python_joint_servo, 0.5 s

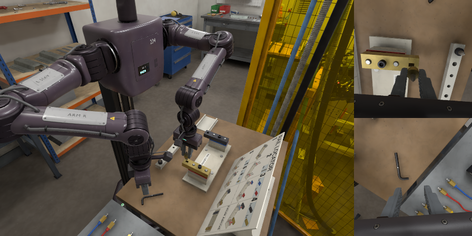R joints 96 78 -114 126 -74 -10 -88, 342 -313 158, 0 0 -100, 70 -71 0, 40. L joints 92 -5 -112 89 -68 2 95, 381 -86 134, -1 0 -100, -100 -2 1, 20. Torso joints 873. Base. Camera 657 -591 772, -43 67 -61, 84 54 0
right.servo_j([1.675, 1.355, -1.998, 2.191, -1.286, -0.169, -1.540])
right.gripper.move(0.040)
left.servo_j([1.601, -0.084, -1.951, 1.549, -1.190, 0.041, 1.654])
left.gripper.move(0.020)
torso.move(0.873)
base.move(0.000, 0.000, 0.000)

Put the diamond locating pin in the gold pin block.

right.servo_j([1.675, 1.355, -1.997, 2.191, -1.286, -0.168, -1.539])
left.servo_j([1.593, -0.085, -1.959, 1.540, -1.182, 0.033, 1.648])
left.gripper.move(0.000)
